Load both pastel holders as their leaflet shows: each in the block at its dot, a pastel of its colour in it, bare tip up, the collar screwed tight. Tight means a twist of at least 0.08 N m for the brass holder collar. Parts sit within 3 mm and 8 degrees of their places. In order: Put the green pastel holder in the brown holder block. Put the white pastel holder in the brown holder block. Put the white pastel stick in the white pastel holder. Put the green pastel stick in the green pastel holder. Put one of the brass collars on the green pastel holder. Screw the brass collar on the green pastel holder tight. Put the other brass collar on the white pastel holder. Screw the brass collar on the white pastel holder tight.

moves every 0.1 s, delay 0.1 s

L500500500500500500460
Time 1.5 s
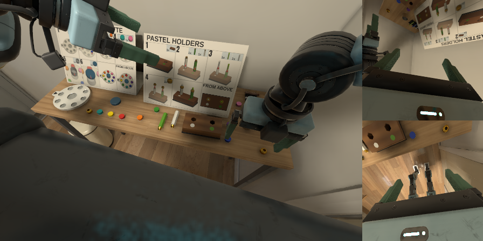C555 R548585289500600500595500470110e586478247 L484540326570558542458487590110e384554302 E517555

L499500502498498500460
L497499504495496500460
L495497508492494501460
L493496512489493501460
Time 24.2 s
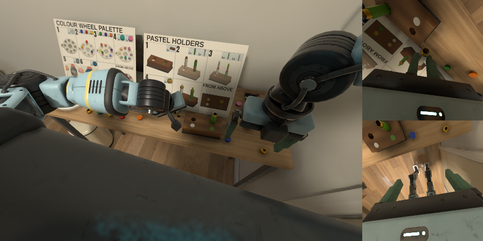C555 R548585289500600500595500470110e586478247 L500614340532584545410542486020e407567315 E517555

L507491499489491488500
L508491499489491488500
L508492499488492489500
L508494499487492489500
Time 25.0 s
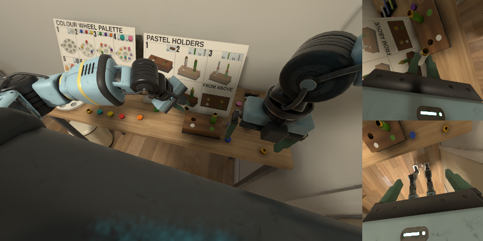C555 R548585289500600500595500470110e586478247 L507607339551582526435556450020e404569313 E517555

L507497499485493491500
L508497499485493492500
L507498499485492492500
L507498498485492492500
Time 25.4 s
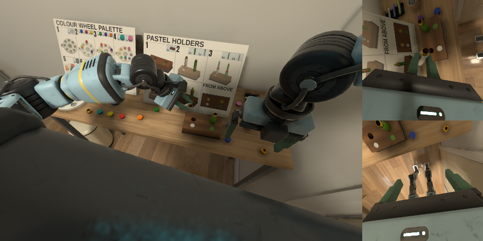C555 R548585289500600500595500470110e586478247 L510605339561578513451550428020e404571312 E517555

L506499498484493493500
L506499498484494494500
L506499499484494494500
L506499499483494494500
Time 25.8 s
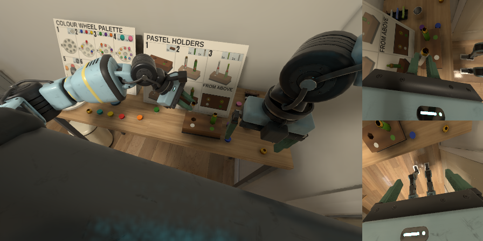C555 R548585289500600500595500470110e586478247 L513605338568573502465535413020e405574311 E517555

L505500498483494495500
L504500498484494495500e502503500
L504502498485495496500
L502504499486496497500
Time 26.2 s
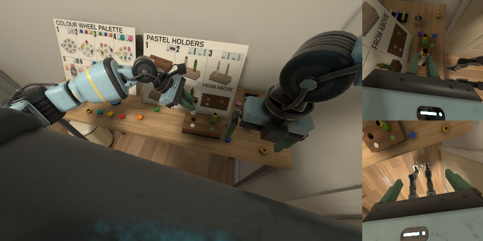C555 R548585288500600500595500470110e586478247 L515604338574566491475515404020e406576311 E517555

L501508499491497498500
L500511499495498499500
L500508499
L500503500499500500500
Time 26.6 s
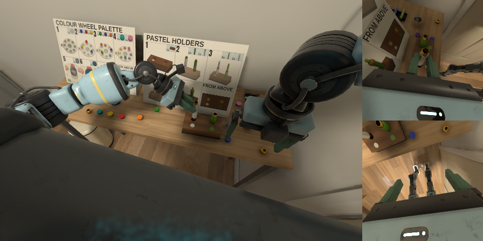C555 R548585288500600500595500470110e586478247 L516607337577562485480501402020e406579310 E517555

hold
hold
hold
L500502500500500501500
L501504501500499502500
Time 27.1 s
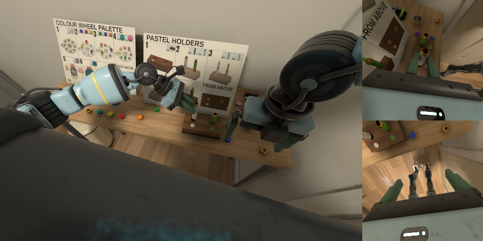C555 R548585288500600500595500470110e586478247 L516608337577562485480500402020e407579310 E517555

L501505501
L500505500
L500506500
L500506500
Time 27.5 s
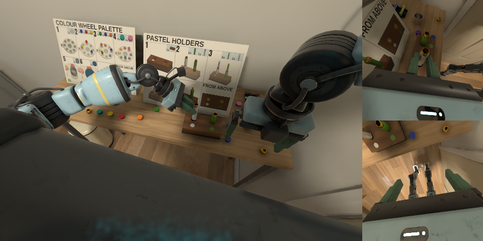C555 R548585288500600500595500470110e586478247 L516610337576563485481499402020e407580310 E517555

L500505500
L500506500
L501508500
L501506500
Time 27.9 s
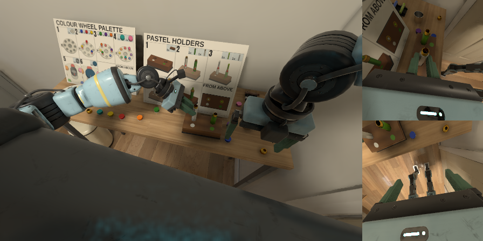C555 R548585288500600500595500470110e586478247 L516612338576563485481500402020e407581309 E517555

L501505500
L501505500
L501505500
L501505500
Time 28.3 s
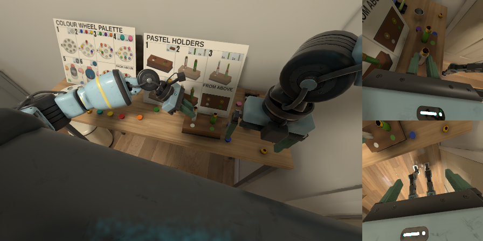C555 R548585288500600500595500470110e586478247 L516615338576564485481499402020e407582309 E517555

L501505500
L501506500
L501506500
L501506500
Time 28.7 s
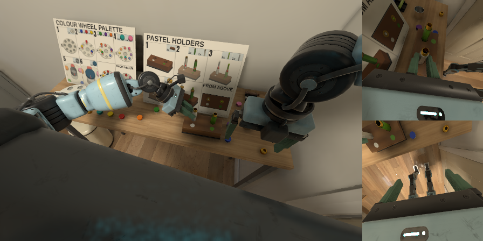C555 R548585288500600500595500470110e586478247 L516617338576564485481500402020e408583308 E517555

L502506500
L502505500
L501500500
hold
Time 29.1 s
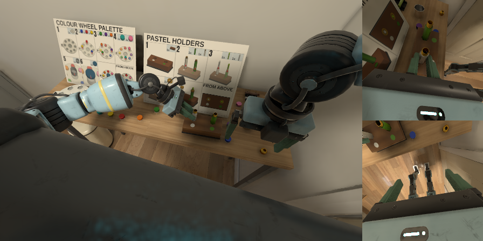C555 R548585289501600500595500470110e586478247 L516619338576563485481500402020e408583308 E517555

hold
hold
hold
hold
L501500500499500500514
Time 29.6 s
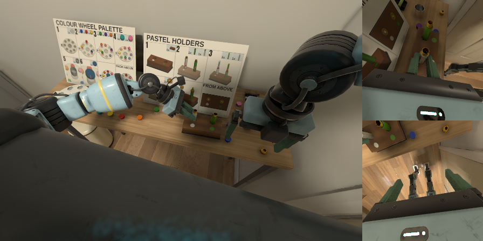C555 R548585288500600500595500470110e586478247 L516619337576563485481500402020e408583308 E517555

hold
L501500500
hold
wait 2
L495490501
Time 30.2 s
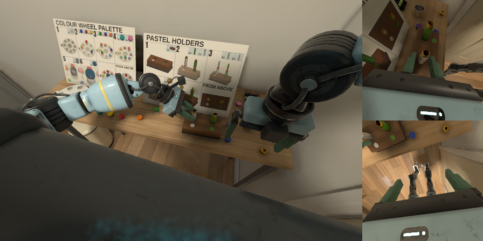C555 R548585288500600500595500470110e586478247 L516619337576563485481499402034e408583308 E517555

L489479502
L484469504
L481463503
L478457502
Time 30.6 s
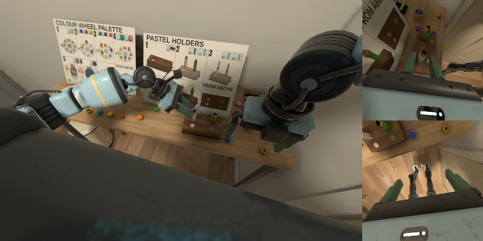C555 R548585288500600500595500470110e586478247 L512611338576563485481499402034e404579308 E517555

L476456500
L472457499
L467460497
L461467496
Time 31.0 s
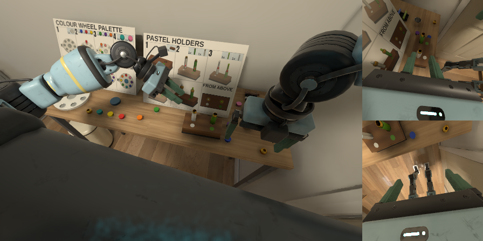C555 R548585288500600500595500470110e586478247 L501592338576563485482499402034e395570307 E517555

L456473496
L452479495
L451484495
L452490495
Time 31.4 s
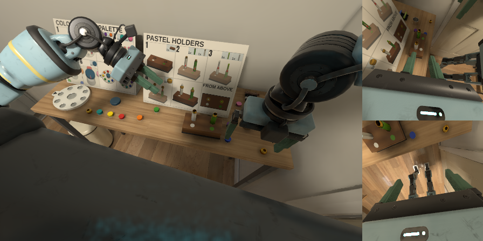C555 R548585288500600500595500470110e586478247 L482579336576563485482499402034e382562299 E517555

L455494495
L463497496
L471498497
L484500498
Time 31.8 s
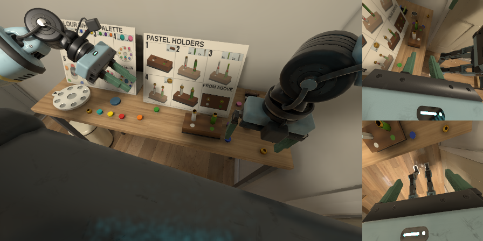C555 R548585288500600500595500470110e586478247 L463575334576563485482499402034e371555287 E517555

L495500500
hold
hold
E502499
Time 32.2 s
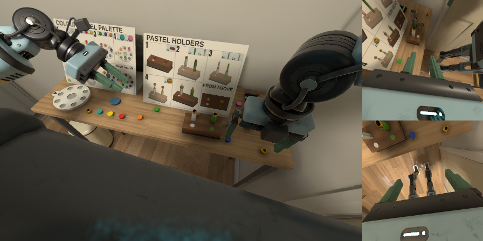C555 R548585288500600500595500470110e586478247 L459575333576563485481499402034e369553284 E517555

E517494
E544484
E578472
E608461
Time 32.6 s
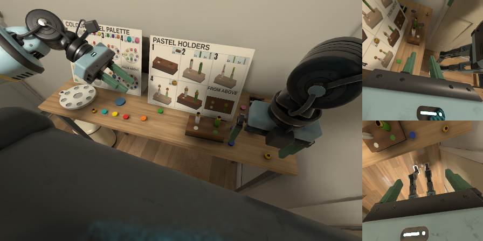C554 R552585285500600500593500463110e587479241 L466576336575563480475499403034e373553292 E521554

E629454
E637451
E630453
E610460
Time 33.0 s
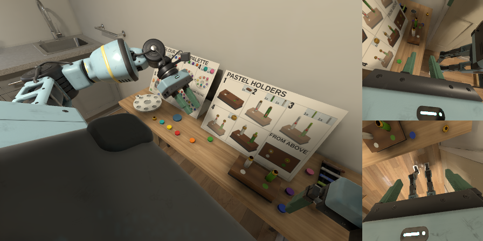C545 R570589258500600500569500428110e584482203 L514579340559563450437499423034e411557340 E546545

E579472
hold
hold
hold
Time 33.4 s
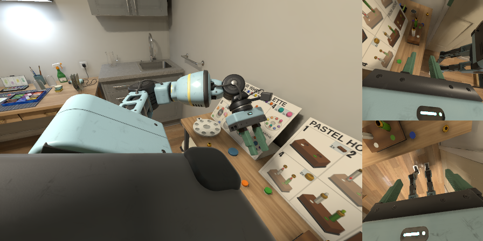C536 R576592224500600500530500405110e564486169 L562583322531563429409499459034e470560368 E572535

hold
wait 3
B500501501
B502504505
B504508512
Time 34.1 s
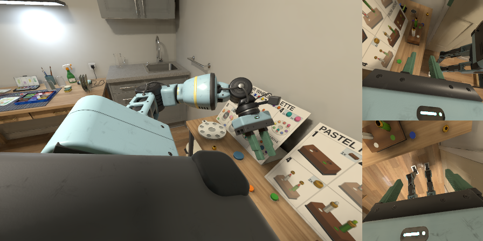C535 R576593221500600500526500403110e562486166 L566583320529563428407499462034e475561369 E574534

B506513519
B509519525
B511523531
B512527536
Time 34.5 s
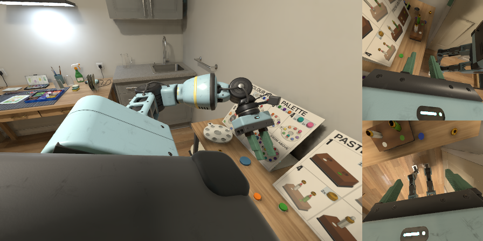C535 R576593221500600500526500403110e562486167 L566583320529563428407499462034e476561369 E574534

B513530541
B514533545
B515535548
B516537550
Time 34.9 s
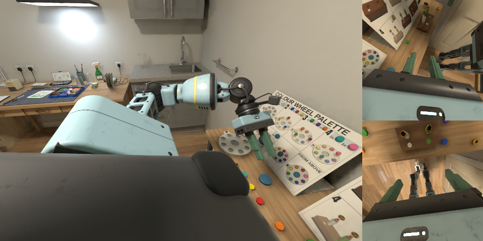C535 R576593221500600500526500403110e562486166 L566583320529563428407499462034e475561369 E574534

B516537551
B516537551
B516537550
B515536548
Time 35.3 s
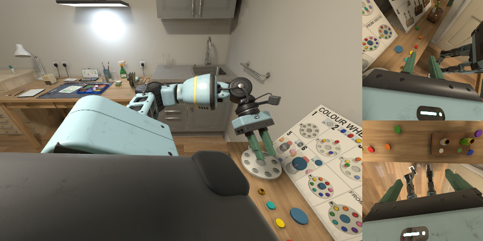C535 R576593221500600500526499403110e562486166 L566583320529563428407499462034e475560369 E574535

B514533545
B513530542
B512527538
B511523532
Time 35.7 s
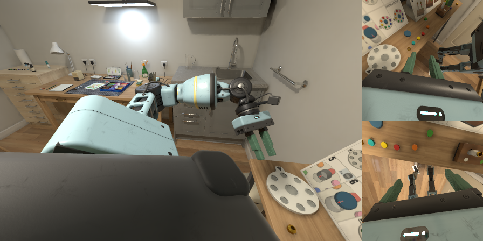C535 R576593221500600499526499403110e562486166 L566583320529563428407499462034e475560368 E574535

B509519526
B507515520
B504510513
B502504506
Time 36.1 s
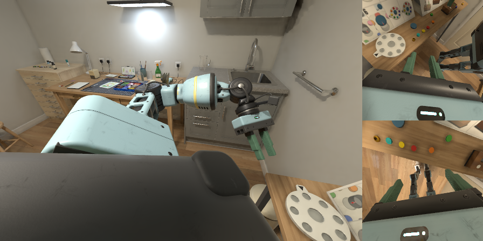C535 R576593221500600499526499403110e562486166 L566583320529563428407499462034e475560368 E574535

hold
hold
hold
hold
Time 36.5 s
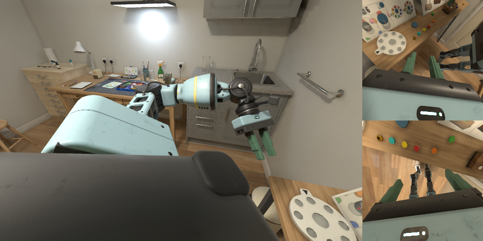C535 R576593221500600500526500403110e562486167 L566583320529563428407499462034e475561369 E574534

hold
E493500
E477502
E453504
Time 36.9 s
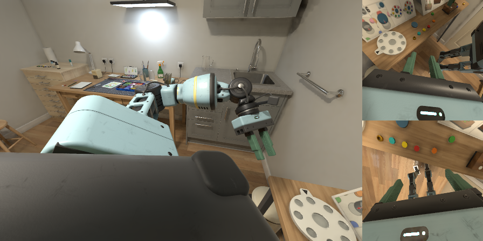C535 R576593221500600500526500404110e562486166 L566583320529563428407499462034e475561369 E574534

E426506
E400509
E377511
E357513
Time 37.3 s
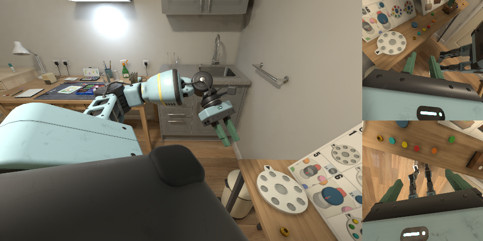C536 R575592242500600500552500414110e577485185 L538583334547563439421499438034e438560356 E558536

E342514
E331515
E326515
E325515
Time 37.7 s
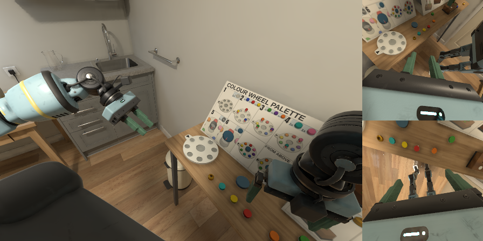C540 R551591283500600500593500464110e587484239 L466581333575563480475499403034e373559290 E521539

E331515
E342514
E357512
E376511
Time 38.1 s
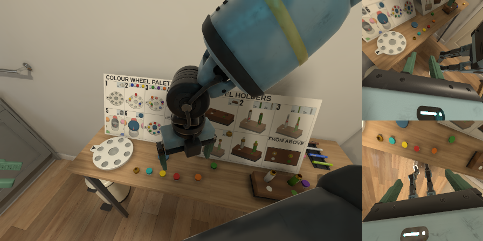C543 R501589302500600500593500537110e556483294 L403580280568563537548499412034e365557185 E478543

E399509
E425507
E454504
hold
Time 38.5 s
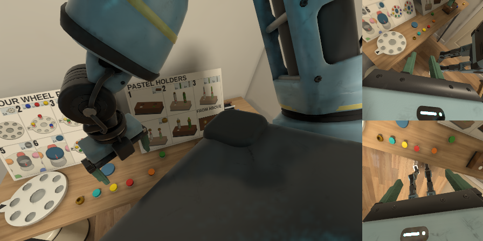C546 R469588294500600500568500574110e523482311 L391579232546563563581499442034e397556130 E452545

hold
hold
hold
hold
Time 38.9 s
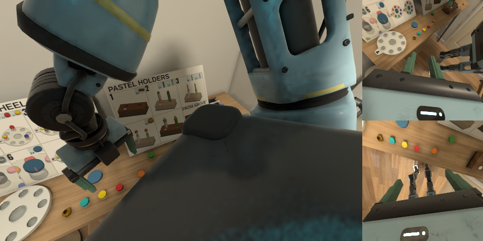C546 R462588289500600500559500581110e513482313 L391579219538563567587499451034e410556118 E446546

hold
R503499503499504501460e506502509
R507497509498508502460e515505520
R514493519495511503460e532511537
R521491528493513504460e548520550
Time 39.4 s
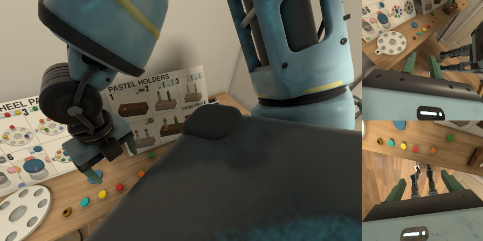C546 R464587292498600498565503576083e516483317 L391579219538563568587499452034e410556118 E446546

R526490534492514504460e561529554
R529490536492514504464e568538550
R530491536493514504500e571546542
R531491536494514503500e570554533
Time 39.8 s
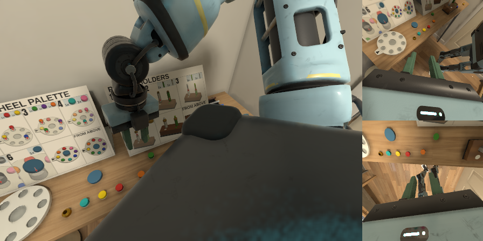C546 R475583307490599487579516560026e542495339 L391579219538563568587499452034e410556118 E446546

R533493536494514502500e567564525
R535494537494514502500e565570515
R536495537495515501500e557571505
R537497536495515500500e548566496
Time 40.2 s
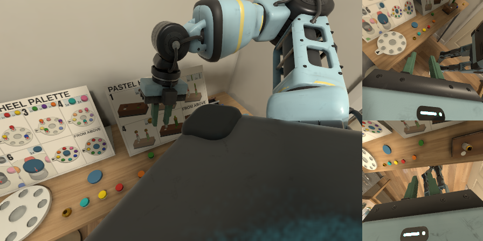C546 R490580322482596481588525540025e572522350 L391579219538563568587499452034e410556118 E446546

R538498536495515500500
R539499536496515499500
R540501536497516499500e532538480
R540503535497516499500e529525478
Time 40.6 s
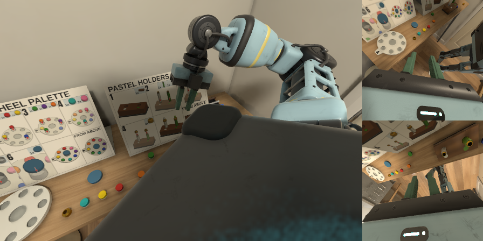C546 R507579338476595478595528517025e591549345 L391579219538563568587499452034e410556118 E446546

R541505535497516498500e525519478
R541507533497517497500e522515479
R541507533497517497500
R541510533497517497500
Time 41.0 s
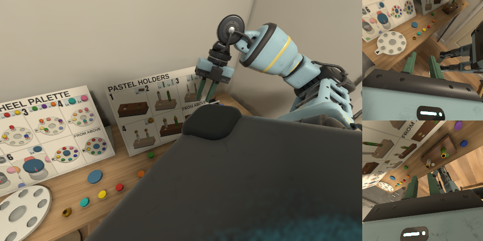C546 R525582352473594480596526490025e603559335 L391579219538563567587499452034e410556118 E446546

R540513532498517497500e517504481
R540516531498518496500
R539518529498518496500e513494486
R537519528498518496500
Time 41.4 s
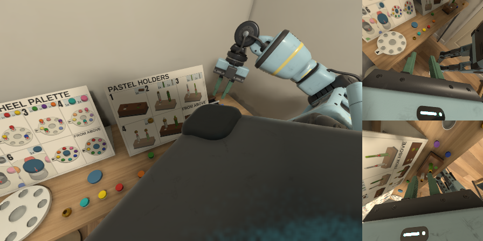C546 R542588366472594482591520464025e610562326 L391579219538563567587499452034e410556118 E446546

R536522527498518496500
R534524526498517495500
R533526525498517495500e503501496
R532527523499518495500e502503497
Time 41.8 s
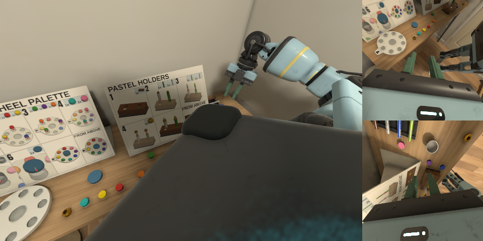C546 R556597376473595485581514443025e614560322 L391579219538563567587499452034e409556118 E446546

R531529521499518495500e501502499
R528532519498517495500e500500501
R525533520498517495500e497499506
R521532523498517495500e494497510
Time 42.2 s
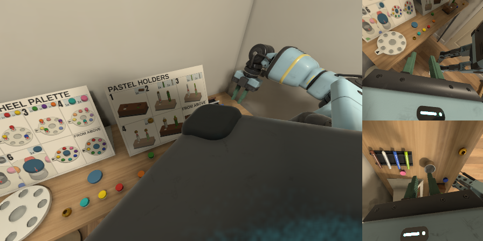C546 R570612387477597489561505421025e614561322 L391579219538563567587499452034e409556118 E446546

R508524532499513496500e483494522
R493513542499509497500e470489536
R482505548499505499500e459485543
R478500549500503499500e452478544
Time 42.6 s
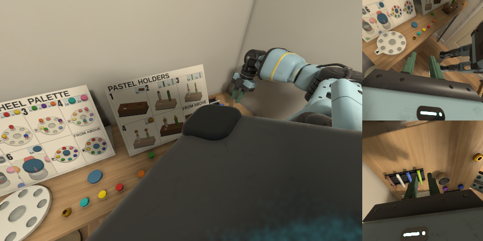C546 R573620399480597490547500412025e607557331 L391578219538563567587499451034e410556118 E446546

R480500544500503499500
R482503536
R487509523501501500500
R493516508e483506507
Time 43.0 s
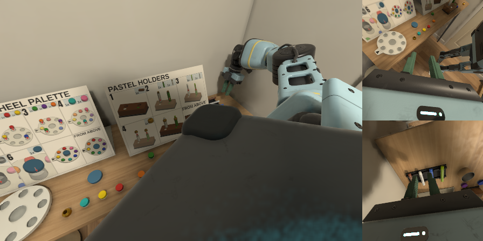C546 R564621419480597489543499410025e584550349 L391579219538563567587499452034e410556118 E446546

R498513501
hold
hold
hold
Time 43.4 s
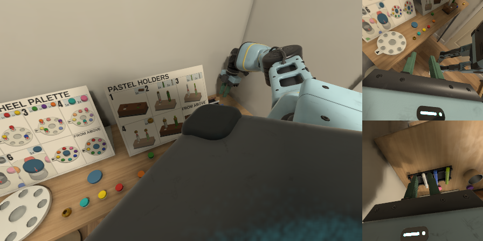C546 R563626420480597490542500409025e579551351 L391579219538563567587499452034e409556118 E446546

R497507498
R494513496
R492517496500499500500
R493519497
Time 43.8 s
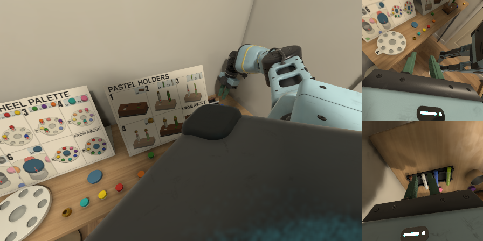C546 R561629419480597490543500409025e579552351 L391579219538563567587499452034e410556118 E446546

R496516498
R499512499
R500506500
hold
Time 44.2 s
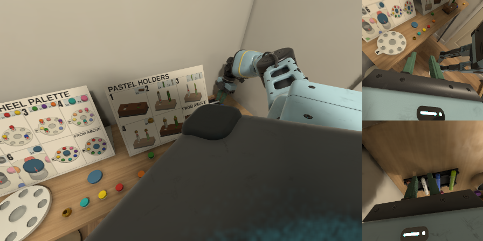C546 R560636418480597490543499410025e577554352 L391579219538563567587499452034e410556118 E446546

hold
R500500500501500500475
R500500500
hold
hold
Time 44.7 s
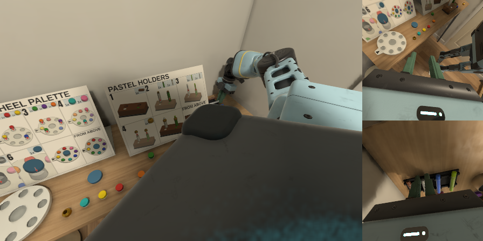C546 R560636418480598491543500410010e578554352 L391579219538563567587499451034e410556118 E446546

hold
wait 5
R500489500499501500500
R500478499498504501500
R500472493496508502500
